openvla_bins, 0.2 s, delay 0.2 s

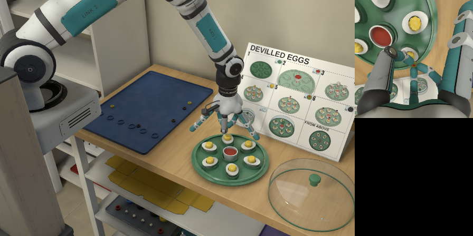R 166 38 1313, 3 81 59, 24 -58 78, 13, tips 0 -13 132, 109 -36 133, 9 12 133, -8 12 133, -106 -34 135. Base. Camera 867, -4 -81 -58

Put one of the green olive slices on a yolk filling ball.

128 128 128 128 128 128 17 128 128 128 128 128 128 128 128 128 128 128 128 128 128 128 128 128 128
